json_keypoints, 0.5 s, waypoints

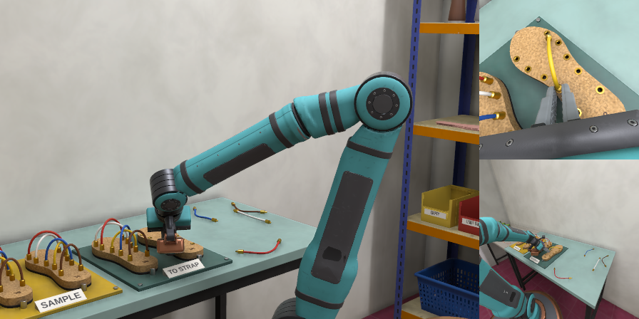R 438 124 52, 55 -33 -77, -50 -87 2, 10. Camera -980 1003 627, 77 -61 -21, -62 -79 1
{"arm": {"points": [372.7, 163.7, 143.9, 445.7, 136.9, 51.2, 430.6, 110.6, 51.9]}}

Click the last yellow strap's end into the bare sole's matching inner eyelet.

{"arm": {"points": [373.5, 163.1, 146.0, 449.7, 142.3, 53.0, 427.7, 103.9, 54.0]}}
